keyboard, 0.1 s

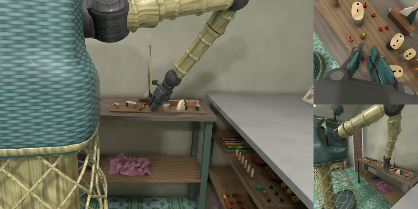R -4 424 1453, -41 78 48, 76 0 65, 20. Base. Camera 463, 1 28 96, 100 -3 0

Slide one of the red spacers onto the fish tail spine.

> x20
